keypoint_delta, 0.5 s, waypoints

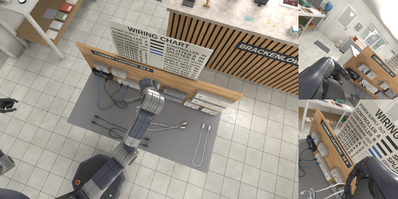R -19 817 299, 1 100 0, -16 0 99, 0, tips 17 38 107, 19 52 109, 7 45 63, -10 43 56, -22 42 51. L -814 1067 313, 99 14 1, 1 0 -100, 18, tips 15 -24 124, 15 -70 126, 6 -43 75, -10 -40 66, -22 -39 59. Base. Camera 1402, 0 95 31, 100 0 0

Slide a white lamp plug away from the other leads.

R463499513500501501500501501t500506497i501494496m500500501r500500500l500500500 L500500501500501504500501495t500500500i500501499m500500500r500500500l500500500 B501465498
